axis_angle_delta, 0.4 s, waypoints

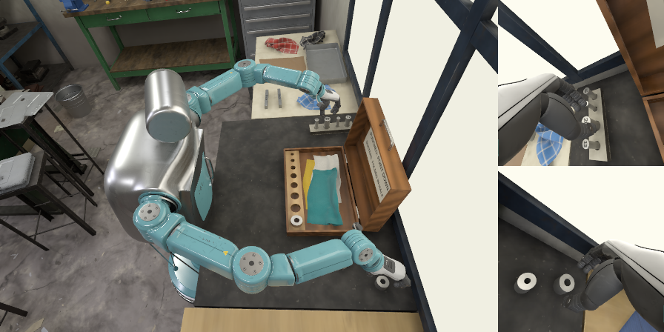R 741 -304 72, 0 0 -100, 96 -26 0, 59, tips 15 10 124, 21 83 125, 4 84 125. L 650 362 147, 0 0 -100, -87 -50 0, 36, tips 15 -21 125, 21 -72 126, 4 -72 125. Base. Camera 461 -613 1005, -13 63 -77, 99 5 -12

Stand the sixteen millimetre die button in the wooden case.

right position: 0.3 0.0 -1.8; thumb: 0.1 0.2 0.0; index: 0.0 -0.1 0.0; middle: 0.0 0.0 0.0
left position: 7.9 3.5 -1.3; rotation: 0.07 -0.02 1.00 4.4; gripper: 3.6; thumb: 0.0 0.0 0.0; index: 0.0 0.0 0.0; middle: 0.0 0.0 0.0
base: 0.0 0.0 0.0
